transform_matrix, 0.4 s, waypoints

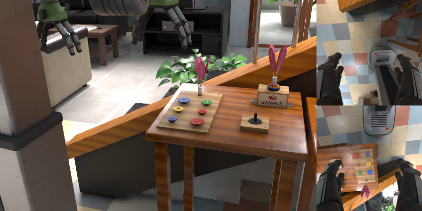R 357 -152 277, 0 0 -100, 0 100 0, 126, tips 18 -74 147, 18 74 147, -18 74 147, -18 -74 147. L 385 244 217, 0 0 -100, 0 -100 0, 126, tips 18 74 147, 18 -74 147, -18 -74 147, -18 74 147. Base. Camera -484 -524 498, 83 38 -42, 40 -91 -4
right matrix: -1.000 0.000 0.000 0.357 0.000 1.000 0.004 -0.152 0.000 0.004 -1.000 0.277; gripper: 0.126; thumb: 0.018 -0.074 0.147; index: 0.018 0.074 0.147; middle: -0.018 0.074 0.147; ring: -0.018 -0.074 0.147
left matrix: 1.000 0.000 0.001 0.385 0.000 -1.000 0.004 0.244 0.001 -0.004 -1.000 0.217; gripper: 0.126; thumb: 0.018 0.074 0.147; index: 0.018 -0.074 0.147; middle: -0.018 -0.074 0.147; ring: -0.018 0.074 0.147
base: 0.000 0.000 0.000

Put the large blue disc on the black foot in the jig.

right matrix: -1.000 0.000 -0.001 0.360 0.000 1.000 0.000 -0.147 0.001 0.000 -1.000 0.276
left matrix: 1.000 0.000 -0.001 0.387 0.000 -1.000 0.001 0.248 -0.001 -0.001 -1.000 0.215
base: 0.000 0.001 0.000
